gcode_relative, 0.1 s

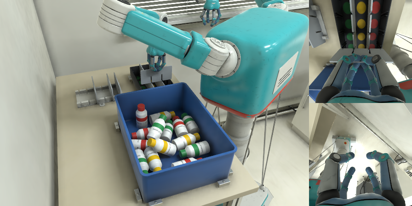R 381 -276 219, -2 -2 -100, -62 -79 3, 42, tips 0 -28 123, 27 0 123, 0 28 123, -28 0 123. L 349 198 145, 1 2 -100, 26 -97 -2, 3, tips 0 8 122, 8 0 123, 0 -9 123, -9 0 122. Base. Camera -313 923 693, 54 -58 -60, -74 -68 -1

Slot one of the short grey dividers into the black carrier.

T1 G91 G1 X0.0 Y0.0 Z0.0 A0.0 B0.0 C0.0 S42.2
T2 G91 G1 X-0.2 Y0.2 Z-3.0 A0.2 B0.0 C-0.1 S0.0
